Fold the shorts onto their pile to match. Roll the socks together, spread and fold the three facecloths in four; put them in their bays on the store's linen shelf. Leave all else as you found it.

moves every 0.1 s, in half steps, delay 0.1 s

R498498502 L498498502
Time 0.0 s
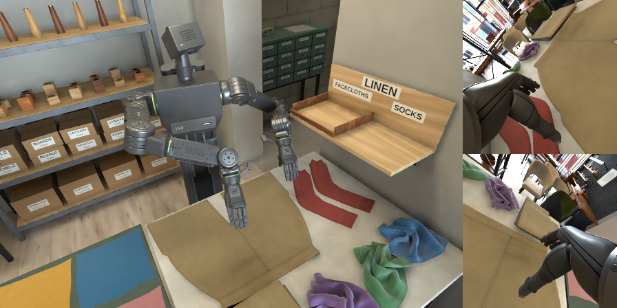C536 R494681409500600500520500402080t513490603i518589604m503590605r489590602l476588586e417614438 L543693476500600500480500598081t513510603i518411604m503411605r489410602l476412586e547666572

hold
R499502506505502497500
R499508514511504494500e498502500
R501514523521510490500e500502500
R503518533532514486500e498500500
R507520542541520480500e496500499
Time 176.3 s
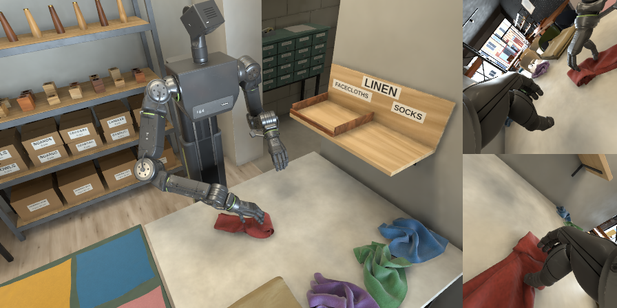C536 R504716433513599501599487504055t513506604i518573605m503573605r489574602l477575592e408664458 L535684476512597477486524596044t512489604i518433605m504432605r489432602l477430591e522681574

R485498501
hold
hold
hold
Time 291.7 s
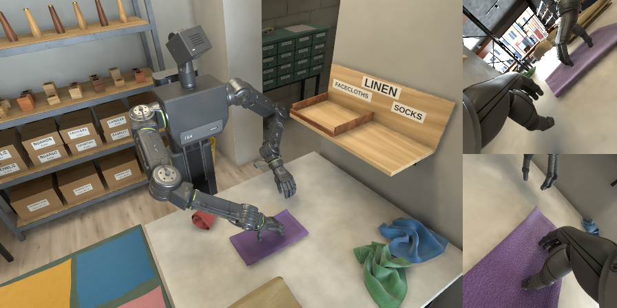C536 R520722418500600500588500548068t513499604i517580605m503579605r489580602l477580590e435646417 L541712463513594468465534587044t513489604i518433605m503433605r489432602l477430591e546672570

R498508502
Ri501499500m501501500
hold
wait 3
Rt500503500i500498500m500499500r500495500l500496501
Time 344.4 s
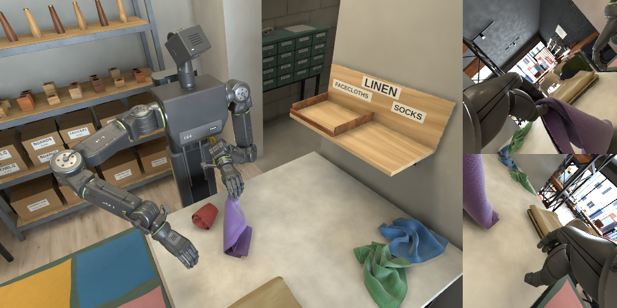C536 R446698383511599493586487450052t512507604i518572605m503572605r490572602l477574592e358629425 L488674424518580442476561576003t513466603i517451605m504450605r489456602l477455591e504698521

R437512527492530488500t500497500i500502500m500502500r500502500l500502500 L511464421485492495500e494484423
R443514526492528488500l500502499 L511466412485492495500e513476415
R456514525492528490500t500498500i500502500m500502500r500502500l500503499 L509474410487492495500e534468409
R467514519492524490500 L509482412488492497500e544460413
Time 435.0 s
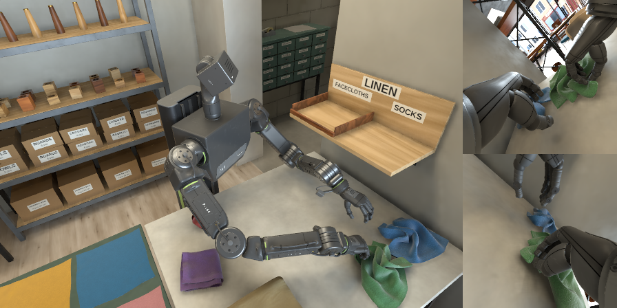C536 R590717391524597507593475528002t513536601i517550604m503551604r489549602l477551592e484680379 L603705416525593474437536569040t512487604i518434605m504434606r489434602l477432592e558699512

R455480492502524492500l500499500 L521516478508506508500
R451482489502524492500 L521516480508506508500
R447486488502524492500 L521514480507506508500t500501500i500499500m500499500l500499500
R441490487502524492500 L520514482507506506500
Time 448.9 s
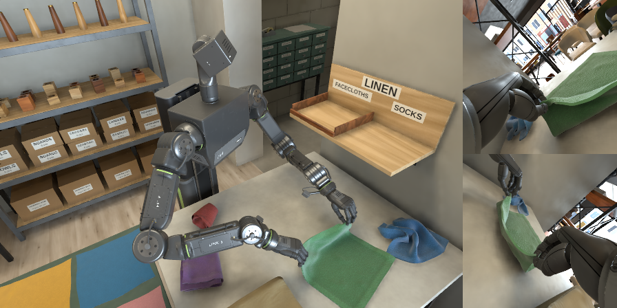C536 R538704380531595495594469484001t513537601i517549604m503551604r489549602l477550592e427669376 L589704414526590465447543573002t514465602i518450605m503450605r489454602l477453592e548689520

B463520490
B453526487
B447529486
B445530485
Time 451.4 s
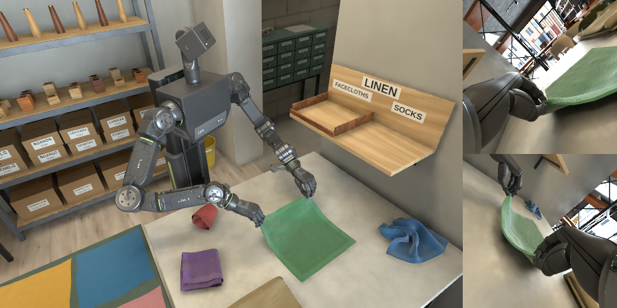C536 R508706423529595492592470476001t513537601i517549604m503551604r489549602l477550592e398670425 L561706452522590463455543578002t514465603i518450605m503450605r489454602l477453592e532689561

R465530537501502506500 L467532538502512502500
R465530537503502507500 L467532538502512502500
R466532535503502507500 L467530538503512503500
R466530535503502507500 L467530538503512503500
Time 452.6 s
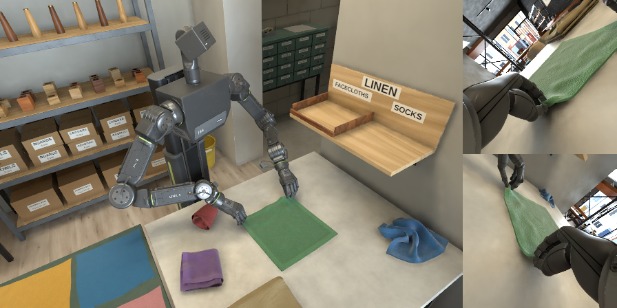C536 R491720438518598495594481471000t513537601i517549604m503551604r489549602l477550592e387673434 L546720468509595471473531591002t514465603i518451605m503450604r489454602l477453592e534685577

hold
L497500503502502500500
hold
hold
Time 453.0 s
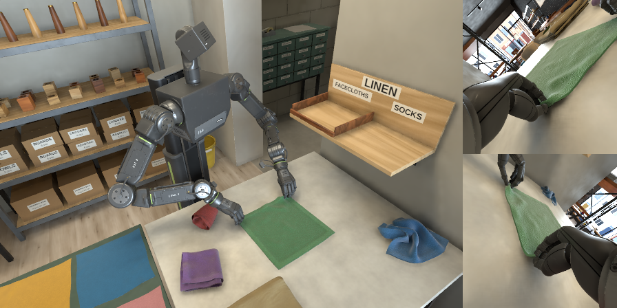C536 R489722440516599495594483470000t513537601i517549604m503551604r489548602l477550592e386673435 L544722470507596473476528593002t514465603i518451605m503451604r489454602l477453592e536684578

hold
hold
hold
L500500500
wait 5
R498500502
Rt500499500i500499500m500501500r500502500l500501500 L498500502t500497499i499503499m500501500r500499500l500498500
Rt500493502i500502501m500502501r500504500l500504500 Lt499504501i500499500m500498501r500495500l500495500
Rt500489503i501504501m500503501r500506500l500506500 Lt499509502i500497501m500497501r500493500
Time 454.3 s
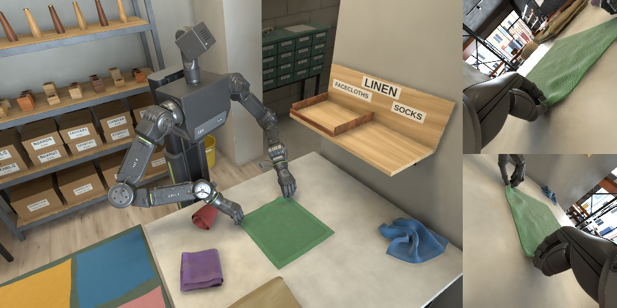C536 R489722440516599495594483470002t513536602i517550604m503551604r489549602l477550592e386673435 L544722469507596473476528593002t513465603i518450605m503451604r489454602l477452592e536684578

Rt500490503 Lt499509502i500497501m500496501r500494500l500495500
Lm500498500l500496500
Li500499500
hold
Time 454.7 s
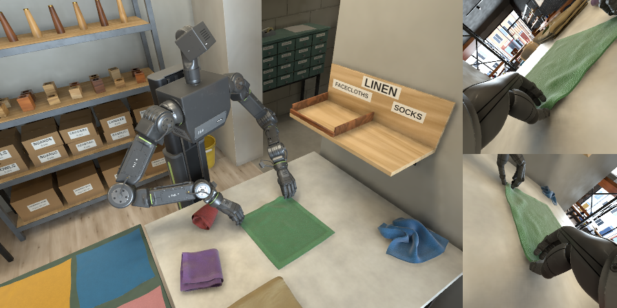C536 R489722440516599495594483470015t513526605i518553605m503553605r489554602l477556592e386673435 L544722469507596473476527593014t512474605i518448606m503447605r489447602l477447592e536684578

Rt500497500i500503501m500503501r500502500l500502500 Lt500501500i500498500m500499500r500498500l500498500
Rt500495499i500505500m500505500r500505500l500505500 L499498504t500504500i500495500m500495500r500495500l500495500
R498500502t500496500
Rt500497500 L497498503
Lm500499500
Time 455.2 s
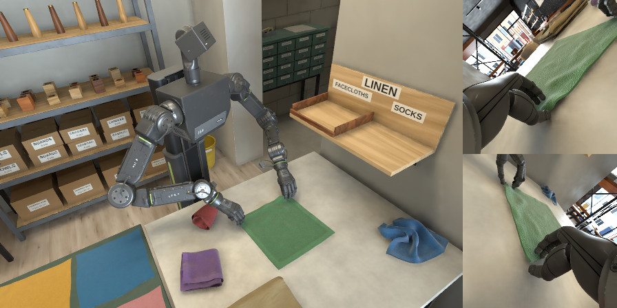C536 R489722440516599495594483470023t513521604i518557605m503558605r489558602l477560592e386673435 L544722470507596473476527593022t512477605i518443606m503443605r489443602l477441592e536684578

hold
Rt500498500i500502500m500502500r500502500l500502500 Lt500502500i500499500m500499500r500499500l500499500
Li500498500m500498500r500498500l500498500
Rt500498500 Lt500502500
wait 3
R495484503500504500500t500495500i499506500m500506500r500506500l500506500 L500486510502500500500t501505500i500496500m500496500r500496500l500495500
R491468502500508502500t500497500i499503500m500503500r500503500l500503500 L500470516504498501500t501502500i500499500m500499500r500499500l500498500
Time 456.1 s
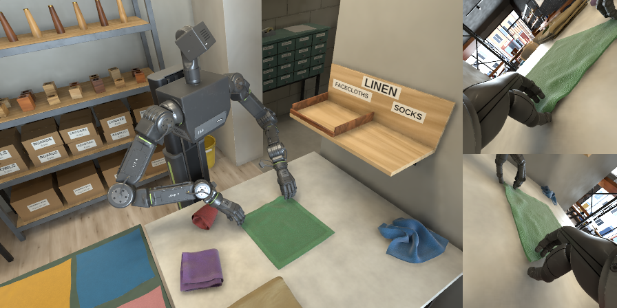C536 R489722440516599495594483470030t512518604i518560605m503561605r489561602l477563592e386673435 L544722470507596473476527593028t512481605i518440606m503440605r489440602l477438592e536684578

R494452499501518504500t500494500i500505500m500505500r500505500l500505500 L501454515506496501500t500506500i500494500m500494500r500494500l500494500
R501444496503526507500t500498500i500502500m500502500r500502500l500502500 L503446505508492502500t500501500i500499500m500499500r500499500l500499500
R511440488503532507500t500497500i500503500m500503500r500503500l500503500 L504444493510490502500t500505500i500495500m500495500r500495500l500496499
R518442483503536507500 L506444481509488504500t500501500i500499500m500499500r500499500l500499499
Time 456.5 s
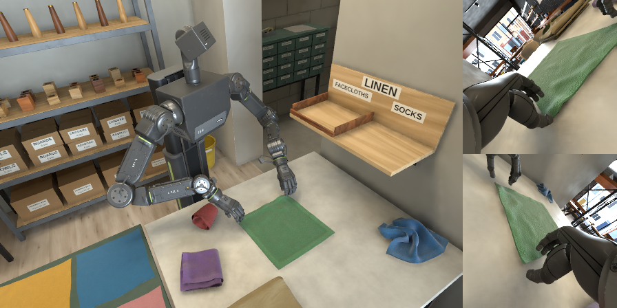C536 R488715439514599494591485461040t512513605i518566605m503566605r489566602l477568592e388674435 L544715472507597477474524593037t512485605i518436606m503436605r489436602l477434592e538683578

R523450478505538507500e557534500 L508454473509488504500t500503500i500497500m500497500r500497500l500497500
R526462475505538507500e564530496 L509462467509488504500l500498500
R526476475505532507500e563502467 L509476467510490502500
R531486482503526505500e569456421 L509488467508490502500
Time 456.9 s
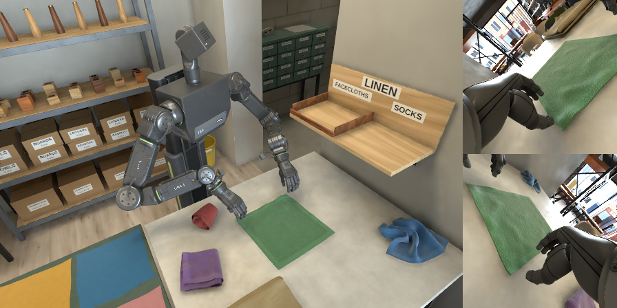C536 R492707436508599495582490443043t512512604i517567605m503567605r489568602l477569592e397678434 L546708467506598482467518593042t512488605i518433606m503433605r489433602l477431592e540683570

R527494479503524505500e577394374 L511494468508490502500
R525498471505528505500e590352358 L515498460507488504500
R522504454507534508500e596342378 L519502451509488504500
R527506442507538508500e593368414 L524504438511486505500
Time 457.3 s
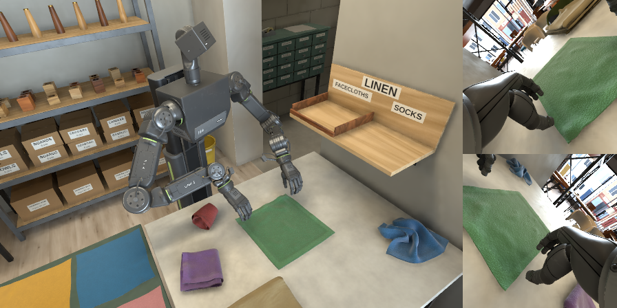C536 R497707433505600496573493432043t512512605i517567605m503567605r489568602l477569592e411661415 L548707462505599487461514591043t512488605i518433606m503433605r489432602l477430592e540684561

R532508437507538508500e585404449 L526504428511486505500
R535508444505532505500e570442472 L525506432509488504500
R530506455503526505500e552468487 L521506443507490504500
R520504474502516502500e534486495 L514504464
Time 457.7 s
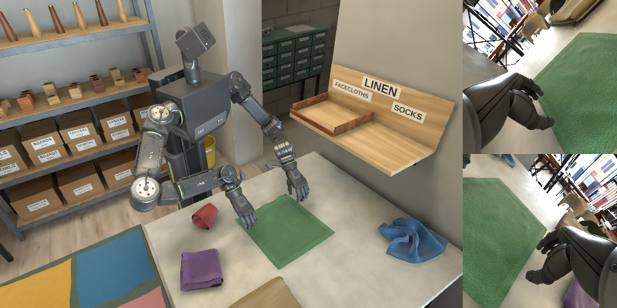C536 R501708424501600498560498420043t512512605i517567605m503567605r489568602l477569592e421649409 L551708452503600494455507589043t512488605i518433606m503433605r489432602l477430592e540683550

R511500488
L501500494
hold
hold
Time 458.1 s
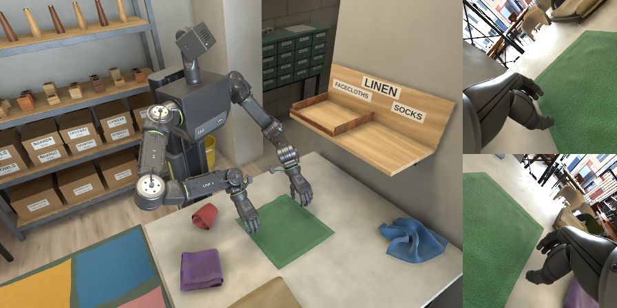C536 R504709420500600499554499416043t512512604i517567605m503567605r489568602l477569592e424647408 L553709447502600496453505588043t512488605i518433606m503433605r489432602l477430592e540682544

hold
R511506494e515494499 L511504498502498500500
R524516485e527490498 L522512493502496500500
R534528477502500500500e537494500 L531524488503494503500
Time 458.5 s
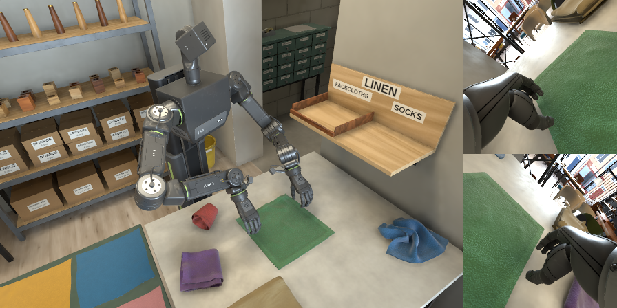C536 R505709420500600499554499416043t512512605i517567605m503567605r489568602l477569592e425647408 L554709447502600496452505588043t512488605i518433606m503433605r489432602l477430592e540682544

R539538474 L536536485505492503500
R531546478 L529548488505492503500
R521552486 L520552492
R512548492 L509550498502496500500
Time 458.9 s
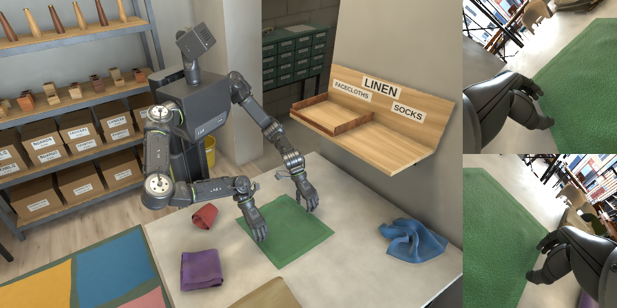C536 R511717416499600500554501416043t512512605i517567605m503567605r489568602l477569592e431648409 L560717444500600499449501586043t512488605i518433606m503433605r489432602l477430592e539682540

R505540497 L504540501
R502526500 L502526502
hold
hold
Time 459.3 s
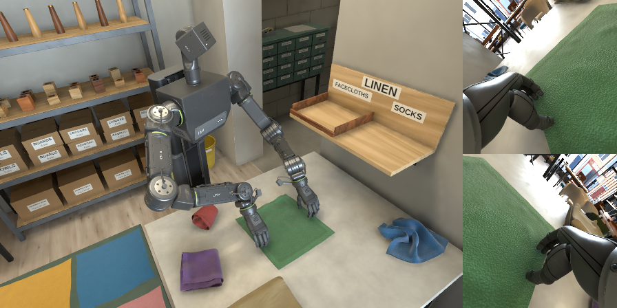C536 R512722415500600500554500416043t512512605i517567605m503567605r489568602l477569592e432651410 L560722444500600500448500585043t512488605i518433606m503433605r489432602l477430592e538682539

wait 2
L498500502
R498502500 L500502502
R498504500 L500506502
R498506502 L500506502
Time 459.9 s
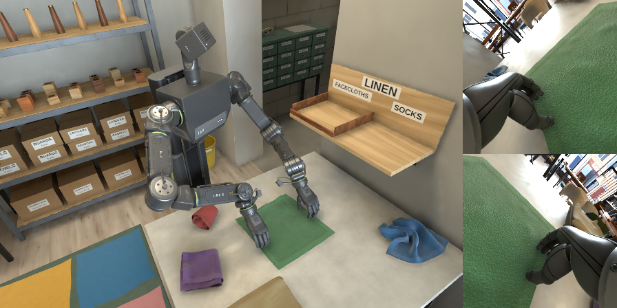C536 R512723415500600500554500416043t512512604i517567605m503567605r489568602l477569592e432651410 L560722444500600499448501585043t512488605i518433606m503433605r489432602l477430592e538683539

R500506502 L500508502
R500506502 L500508502
R500506502t501499500 Lt500501499
hold
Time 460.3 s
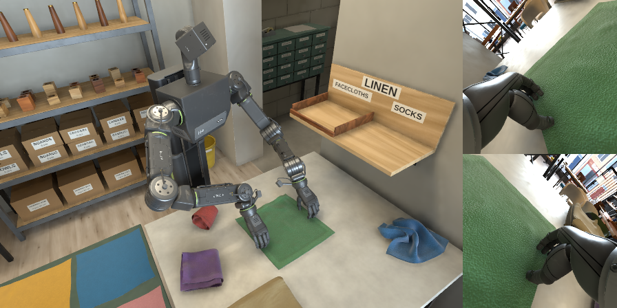C536 R512723415500600500554500416043t512512604i517567605m503567605r489568602l477569592e432652410 L560723444500600499448501585043t512488605i518433606m503433605r489432602l477430592e537683539

R500504502i500501501m500501501 Li500499499m500499500
hold
Rt501499500 Lm501499501
Ri501501500 L500504502
Rt501498500 Lt500501501
Li500499501
Lm500498501
Ri500502500
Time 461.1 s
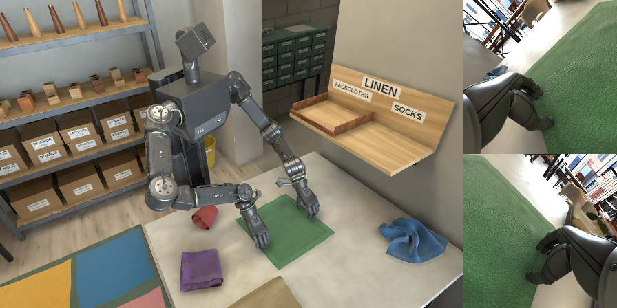C536 R512723415500600500554500416043t513511604i518567605m503567605r489568602l477569592e432652410 L560723444501600499448501585044t513489605i518432605m504433605r489432602l477430592e537683539

Rt501501500i500499500m500499500r500498500l500498500 Lt500498500i500502500m500501500r500502500l500502500
Rt500505500i500497500r500494500l500494500 Lt500495500i500503500r500506500l500506500
Rt501510499i500494499m500497499 Lt501489499i500505500m500503500
Rt501514498i500492499m500496499l500496500 Lt501485498i500507499m500504500
Rt501513498i500492499m500495500r500497500l500497500 Lt501487498i500508499m500505500r500503500l500503500
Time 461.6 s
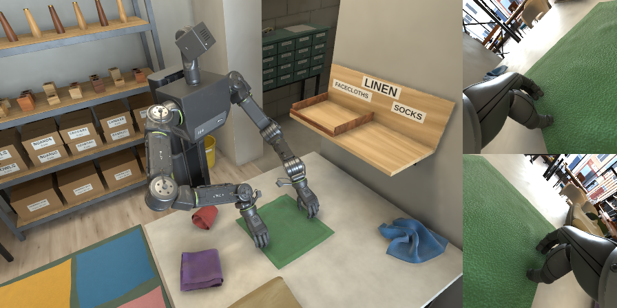C536 R512723415500600500554500416032t513519604i518563605m503565604r489562602l477564592e432652410 L560723444501600499448501585032t513480604i518436605m504435605r489438602l477436592e537683539

Rt500509498i500494499m500495500r500496500l500496500 Lt501491498i500507499m500506499r500504500l500504500
R498504502t500506499i500494499m500496500r500495500l500496500 Lt500494499i500506500m500506500r500505500l500505500
Rm500496500r500495500l500496500 Lt500498500r500504500l500505500
Rt500500501l500497500 Lt499501501i500502500r500504500l500504500
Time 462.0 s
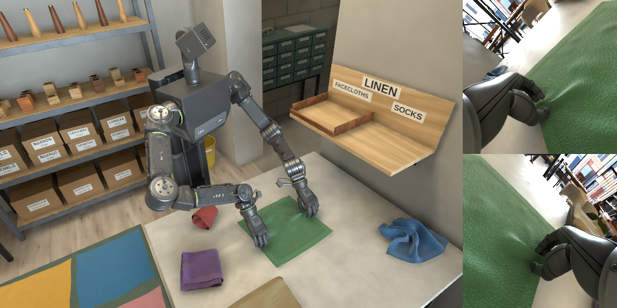C536 R512723415500600500554500416017t513528602i518557604m503559604r489557602l476559592e432652410 L560723444501600499448501585018t514472603i518443605m504441604r489443602l477441592e537683539

R499504504t500497501i500499501m500499501r500497500l500497500 L499506504m500502500r500504500l500504500
Rr500497500l500497500 Lt499503501
R499506504t499496501i500500501m500500501 Lr500502500
Rl501498500 Lt499503501m500501501
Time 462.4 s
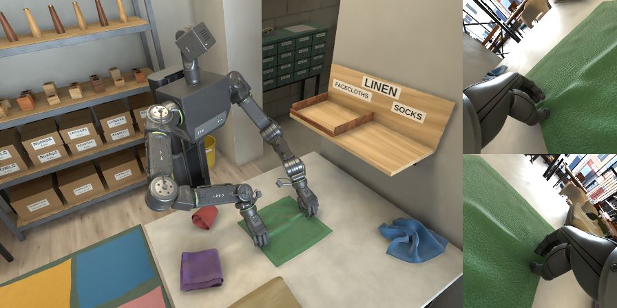C536 R512723415500600500554500416017t513526603i518556605m503558604r489554602l476556592e432652410 L560723444501600499448501585018t513473603i518443605m504442604r489446602l477445592e537683539

Rt500496501i500501500r500501500l501500500 Lt499504501i500500501r500499500l500499500
R498504502m500499501r500504500l500504500 L500506502r500496500l500496500
Rt500500501i500499500m500500501r500499500l500499500 Lt500498500r500501500l501500500
Rt500506499i500497500m500499500r500498500 Lt500493499i500503499m500502500l500502500
Rt501511497i500494499m500498499 Lt500494499i500502499m500501500
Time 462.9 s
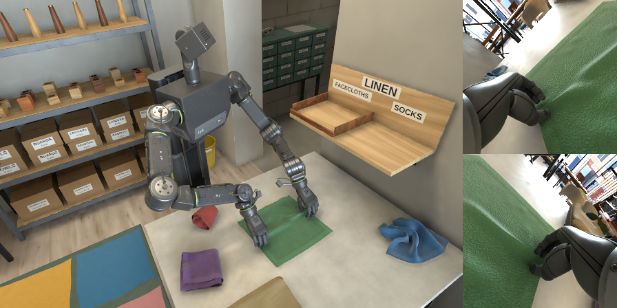C536 R512723415500600500554500416018t513526604i517555605m503557605r489553602l477555592e432652410 L560723444501600499448501585017t513473604i518444605m504443605r489446602l477444592e537683539

Rm500497499r500498500 Lt500495499i500503499m500502500l500502500
Rt501507498i500495499l500499500 L499504504t501492498i500504499m500503500r500501500
R499504504 Lt501491497i500505499
Ri500496499m500499500r500499500l500499500 Lm500502500r500501500l500501500
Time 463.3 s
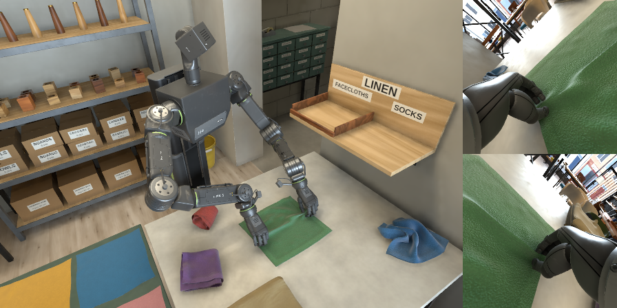C536 R512723415500600500554500416007t514534601i518552604m503555604r489551602l477553592e432652410 L560723444501600499448501585009t513468603i518447604m504445604r489448602l477446592e537683539

R499506504t500503499l500499500 L500506502t501493498i500504500m500502500r500502500
Ri500496499m500498500r500499500l500499500 Li500504499l500501500
Rl500499500 Lm500502500l500501500
R498504502t500503499r500499500 Lt501492498i499504499m500502500r500501500l500502500
Ri500495499l500499500
Rt500504499 Lm500502500r500501500
R500506502 Lt501492497i500505499m500503500r500502500l500501500
Rr500499500 Li500506499
Rl500499500
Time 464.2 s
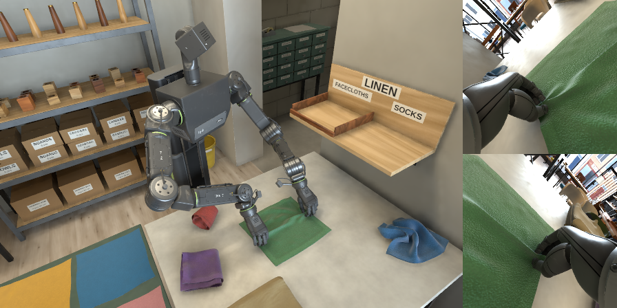C536 R512723415500600500554500416005t514534602i518551604m503553604r489550602l477551592e432652410 L560723444501600499448501585006t513466603i517448605m503447605r489451602l477450592e537683539

Rm500499500 Ll500501500
R497504503 L499504504t501491497m500503499r500501500
L499506504i500506498
hold
R498506502m500498500
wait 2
R497490503498502500500t500505499r500499500 L500490502500500500500
R497474503497504497500 L499474504498500498500
R497450503493504494500i499494499 L500452502493500496500
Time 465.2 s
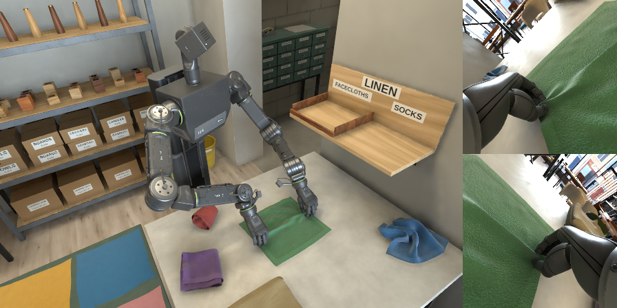C536 R512723415500600500554500416005t514534602i518551605m503553604r489549602l477550592e432652410 L560723444501600499448501585006t513466603i518448605m503448604r489452602l477450592e537683539

R497432503487504493500m500498500r500499500l500499500 L498434502489502494500
R494418499484502490500t500505498e488470489 L497420497484504490500
R493412492480502489500t500506498i500494498m500497499r500498500l500498500e487466487 L494416490482504490500
R491412486480500487500e485448482 L494414482480506489500
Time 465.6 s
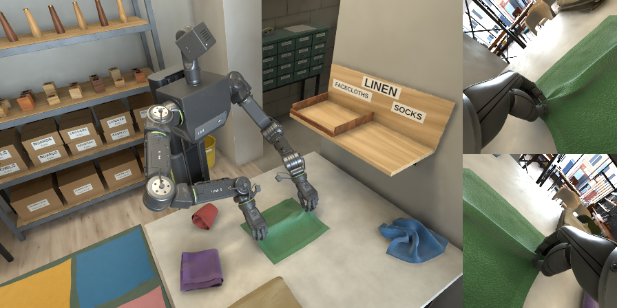C536 R511714415504600494552493415004t514534602i517550605m503552605r489548602l477550592e430649409 L560714444504600494449507585005t513466603i518448605m503448605r489452602l477450592e539682541

R490416479478500487500e496430481 L493416474478506489500
R487422475478500487500e498418481 L493420468478506487500
R488430471478502487500t500506498e501416484 L492428463478506487500
R486442468480502489500e492434488 L491442459480508489500
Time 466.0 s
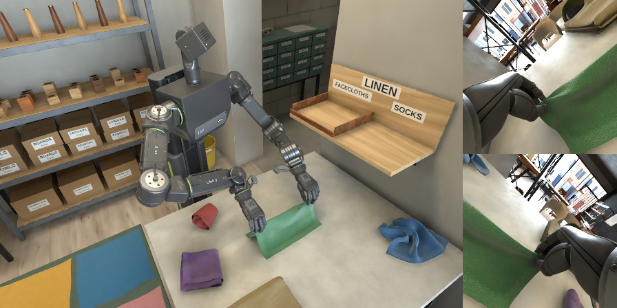C536 R510701412511598483551479416003t514535602i517550605m503552605r489546602l477548592e429640406 L559701440509598483452520585005t513465603i518448605m503447605r489452602l477450592e540681541

R485454464482502490500 L491454457480508489500
R484464462484500490500 L490464451481510492500
R483470455485500493500i500493498 L489470446483510492500
R482474451487500493500 L489474440485512495500
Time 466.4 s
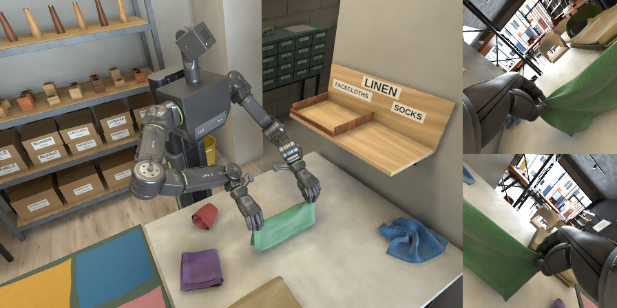C536 R508692405517595472548468419003t514535602i517550605m503552605r489546602l477548592e426631404 L558692432514595472457532585005t514465603i518447605m503447605r489452602l477450592e540680537

R481476447487502493500 L488476434485512495500
R478480442487502493500t500506498m500497499 L487478428485512495500
R477482436486502491500e461492502 L487482421485510493500
R476486431486500491500l500499500e460494504 L485486417485510493500
